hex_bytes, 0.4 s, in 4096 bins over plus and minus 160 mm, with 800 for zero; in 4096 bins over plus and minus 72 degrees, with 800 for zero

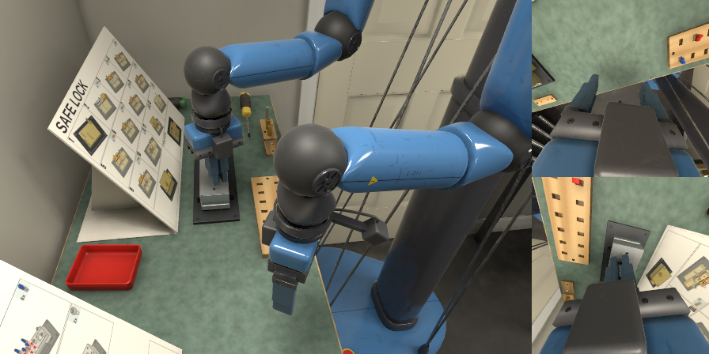R -86 486 546, 0 100 1, -86 1 -52, 8. L 50 461 293, 0 100 0, 37 0 93, 75. Base. Camera 575, 1 67 74, 100 -2 0

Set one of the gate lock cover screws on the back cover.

8578958068097FD7E0FFF800800800800800800331800800800
